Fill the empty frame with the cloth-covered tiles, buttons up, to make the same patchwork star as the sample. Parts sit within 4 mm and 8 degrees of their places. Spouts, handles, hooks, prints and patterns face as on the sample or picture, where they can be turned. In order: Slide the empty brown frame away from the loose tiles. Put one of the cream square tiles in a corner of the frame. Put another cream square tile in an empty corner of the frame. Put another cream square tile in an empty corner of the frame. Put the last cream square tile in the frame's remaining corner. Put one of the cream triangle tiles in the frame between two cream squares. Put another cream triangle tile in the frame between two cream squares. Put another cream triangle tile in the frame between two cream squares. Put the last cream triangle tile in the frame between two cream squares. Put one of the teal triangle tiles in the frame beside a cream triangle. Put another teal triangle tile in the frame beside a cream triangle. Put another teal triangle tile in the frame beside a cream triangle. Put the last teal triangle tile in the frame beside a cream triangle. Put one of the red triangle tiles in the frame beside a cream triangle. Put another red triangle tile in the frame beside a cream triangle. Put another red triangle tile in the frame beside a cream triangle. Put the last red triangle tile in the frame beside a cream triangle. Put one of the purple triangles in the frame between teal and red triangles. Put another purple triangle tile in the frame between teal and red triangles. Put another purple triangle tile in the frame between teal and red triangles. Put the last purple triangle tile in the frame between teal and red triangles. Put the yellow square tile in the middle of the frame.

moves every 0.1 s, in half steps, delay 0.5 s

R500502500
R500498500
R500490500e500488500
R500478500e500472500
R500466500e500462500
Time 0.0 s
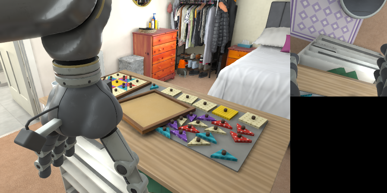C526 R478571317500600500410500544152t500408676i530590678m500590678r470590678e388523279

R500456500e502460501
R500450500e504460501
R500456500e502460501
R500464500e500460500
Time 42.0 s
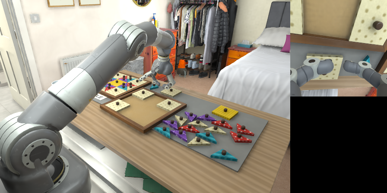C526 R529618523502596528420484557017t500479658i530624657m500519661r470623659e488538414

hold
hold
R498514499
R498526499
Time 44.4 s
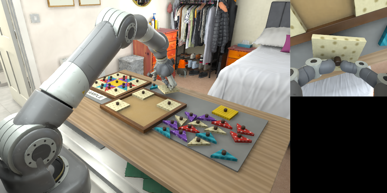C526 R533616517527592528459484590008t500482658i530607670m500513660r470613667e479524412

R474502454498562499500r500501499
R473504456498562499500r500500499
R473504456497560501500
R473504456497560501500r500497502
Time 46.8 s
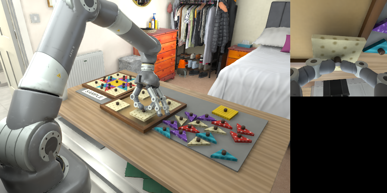C526 R499618452490592463578484439008t500482658i530606671m500513660r470606671e452508410

R503532499
R500526500
R499518497
R500512494
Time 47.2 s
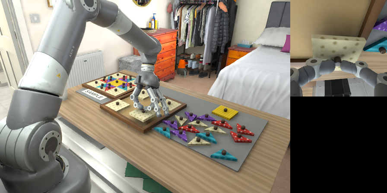C526 R499618452489592463577484439008t500482658i530606671m500513660r470606671e452508410

R500510494
R501508498
hold
hold
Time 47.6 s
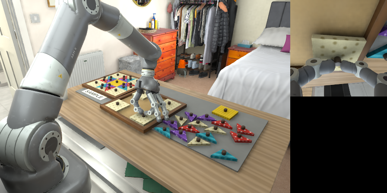C526 R499624452489592463578484439008t500482658i530606671m500513660r470606671e453510412

Rt500501499m500498499
Rt500500501m500499500
Rt500498500m500502500
R500498500t500497500m500503500
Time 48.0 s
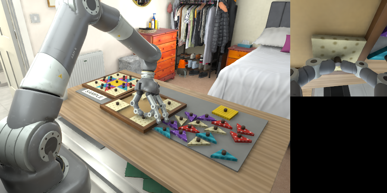C526 R499626451490592463578484439008t500482658i530606671m500513660r470606671e453510412

R503482499t500496500m500504500
R509468493501500498500t500498500i500507496m500504500r500507496
R536466471506500496500i500513492r500513491
R566474447511500493500t500501500i500514490r500514490
R587488432512500490500i500511491r500511491
R594498428513500488500i500505496r500507494
R594500428515500488500i500503497r500505496
R595500426516500487500i500505496
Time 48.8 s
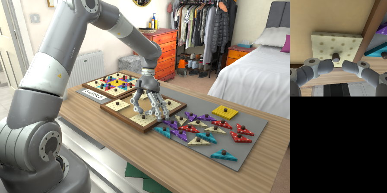C526 R501621450491593464578484439015t500479658i530609669m500517660r470609669e453506408

R598500425516500487500i500504496
R594502428516500487500
R589504432513500488500
R578508439510500489500
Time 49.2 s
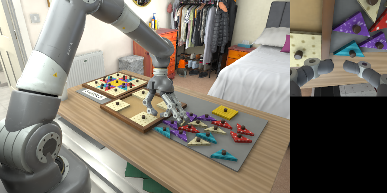C526 R518618437497596472577484438016t500479658i530618662m500518660r470621660e456502401

R556514457507500492500
R532518476504500495500
R514514490
R503506497501500498500
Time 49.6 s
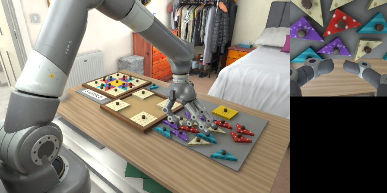C526 R541618419507599485575485436015t500479658i530624658m500518660r470625657e463498390

hold
hold
R499514502
R499526502
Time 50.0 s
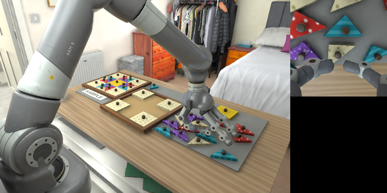C526 R552620411511599489575485435016t500479658i530624657m500518660r470625657e467499388

R500530500500502500500
R500526500t500504500m500495500
R498518499t500505500
Rm500495500
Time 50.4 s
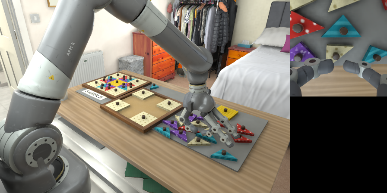C526 R552621411512599490575484435016t500479658i530624657m500518660r470625657e468499388

R500504500t500504500m500494500
Rt500499500m500498499
Rt500500499i500497503m500497498r500498502
R500500500i500495505r500496503
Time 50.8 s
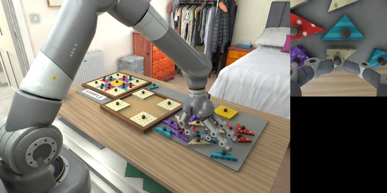C526 R552626411512599489574484435014t500480658i530624657m500518660r470625657e469501390

R500484500i500494505r500496504
R499466504500496500500i500495504
R490454526500482500500i500498502r500495504
R481456553500466500500i500497502r500497503
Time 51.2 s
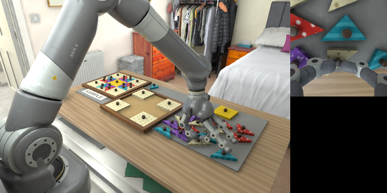C526 R552627411512599489574484435008t500483659i530624657m500514661r470625657e470501390

R473472575500450500500
R468492588500442500500i500498501r500498501
R469502591500440500500i500499501r500499500
R470504589500440500500
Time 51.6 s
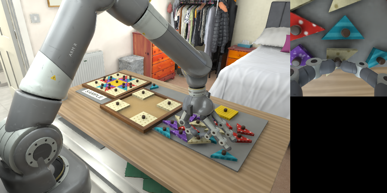C526 R552622412512599490576484437008t500482658i530618663m500514660r470620661e467499388

R471502585500438500500r500499501
R473502580502438501500
R476502578502440501500
R474502578500440500500
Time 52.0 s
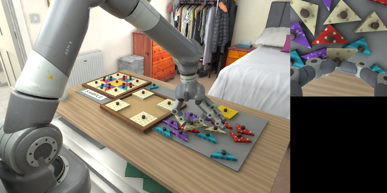C526 R546616429515599495594484471008t500482658i530615664m500513660r470616664e464498389

R473502580500440500500
R474502578502440501500
R474502576502440501500
R474502578502440501500
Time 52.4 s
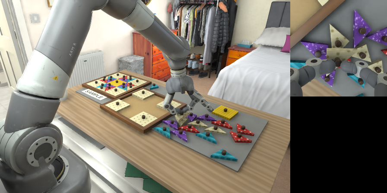C526 R540616448516599503597484518008t500482658i530615665m500513660r470616664e465499391

R472502581502440501500
R474502582500440500500
R474502584500440500500
R472502590502440501500
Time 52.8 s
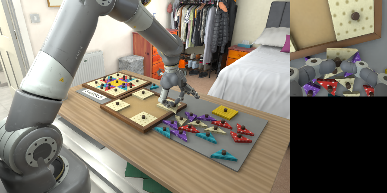C526 R534616464513599508582485556008t500482658i530615665m500513660r470615665e467502394

R472504590502442501500
R472506583502448501500
R479508563502462501500
R487510540503476499500
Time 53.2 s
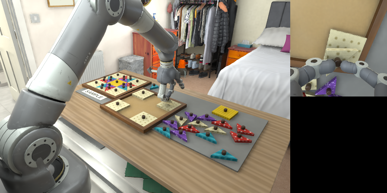C526 R528616485507599513542485589008t500482658i530615665m500513660r470615665e474510401

R493508519
R496504505500498500500
R500500500
hold
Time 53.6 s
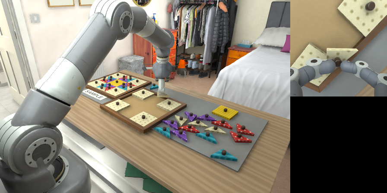C526 R521617504500599515502485599008t500482658i530615665m500513660r470615665e478521410

R501504498
R501516498502502501500
R502528501500504500500
R502532501
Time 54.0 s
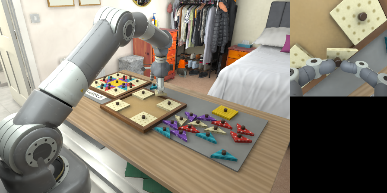C526 R520618507499599515495485599008t500482658i530615665m500513660r470615665e478523412

R500528500
R500518500
R504510501
R502508501
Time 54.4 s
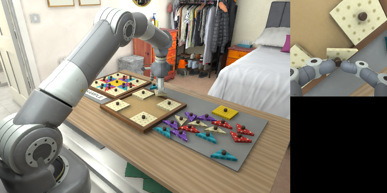C526 R520620507499599516496484599008t500482658i530615665m500513660r470615665e478524412

R502508501
hold
hold
hold
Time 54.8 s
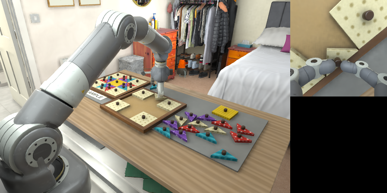C526 R520625507499599515497485599008t500482658i530615665m500513660r470615665e479526413

hold
Rm500499500
R500502500501500498500t500499500m500499500
Rt500498500m500502500
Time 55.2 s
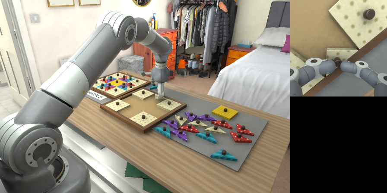C526 R521626508499599515497485599008t500482658i530615665m500513660r470615665e479526414

R500498500500500500500t500497500m500503500
R501486498t500497500i500501499m500505500r500501499
R505472493t500499500i500505496r500505496
R519466471i500507494r500507494
R539470446i500507494r500507494
R555484424i500505495r500505495
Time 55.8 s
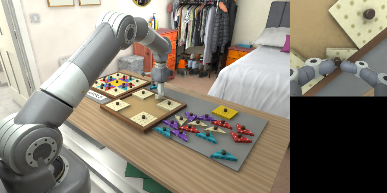C526 R521625508500599515497485599011t500481658i530615665m500515660r470615665e479526413

R563496414499498502500i500504497r500504497
R562502412
R563502410e527478444
R563502410
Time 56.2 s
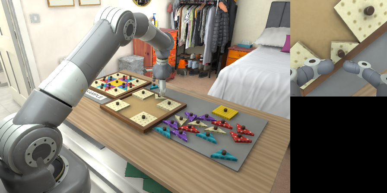C526 R524619504500599515497485599015t500479658i530620661m500518660r470620661e479523411

R565502411500500500500
R564504413500498500500
R564502413
R565502411
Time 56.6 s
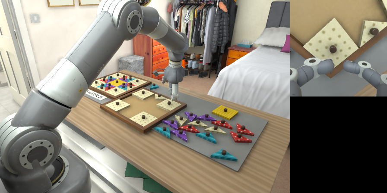C526 R539618482499599516496484599015t500479658i530625657m500518661r470625657e485515396

R565502411
R564502413
R561504414500498500500
R557506421
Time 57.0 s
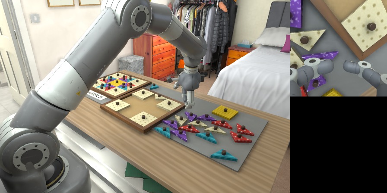C526 R553618462500599516495484599015t500479658i530625657m500518661r470625657e490512385

R549510431
R534516453
R520518473498500499500
R508512490
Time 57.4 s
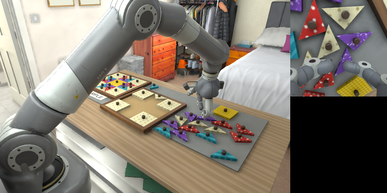C526 R567618443499599516494484598015t500479658i530625657m500518661r470625657e495512376

hold
R500502500
hold
hold
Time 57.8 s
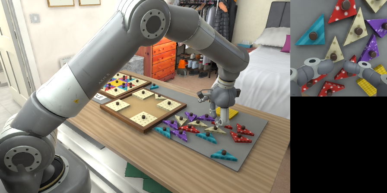C526 R575620431499599516494484598015t500479658i530625657m500518660r470625657e499514372

hold
R498514499
R498526499
R500530500
R499524502t500504500m500495500
R499516502t500505500
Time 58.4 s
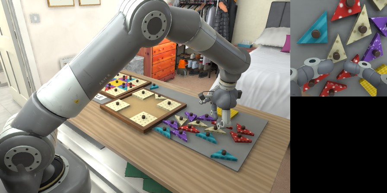C526 R576621431499599516494484599015t500479658i530625657m500518660r470625657e499515372

R500510500t500505500m500494500
Rt500504500m500494500
Rt500499500m500498499
Rt500500499i500498502m500497498r500498502
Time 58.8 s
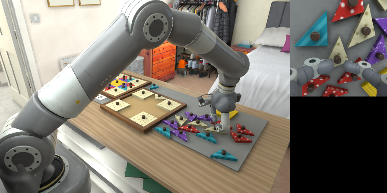C526 R575626431499599515494485599015t500479658i530625657m500518660r470625657e501516372

R500502500i500496503m500497497r500496503
R500484500500498500500i500496504r500496504
R495464502500492500500i500497503r500497503
R469452516500478500500t500502499i500495504m500498499r500495504
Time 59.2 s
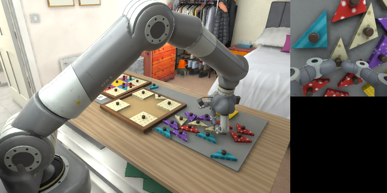C526 R575627431499599516494484599008t500483659i530625657m500514662r470625657e501517372

R441454534500464500500i500498502r500497502
R416472548500452500500
R402492558499444502500
R400502559499440502500
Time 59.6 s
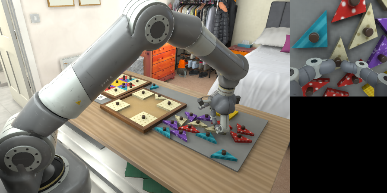C526 R575624431499599515492484598008t500482658i530621660m500513660r470621660e500515372

R400504559500438500500
R398502558500438500500
R398502558499442502500
R405504557499448502500
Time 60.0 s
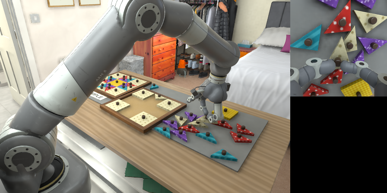C526 R561616439495599515463484591008t500482658i530617664m500513660r470613667e493509373

R416504548500456500500
R438508535500470500500
R462510522499482502500
R483508511
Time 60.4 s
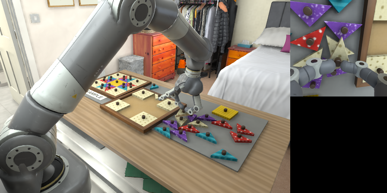C526 R538616453489599510425485564008t500482658i530618663m500513660r470612667e489507377

R497504503
R500502500502500501500
hold
hold
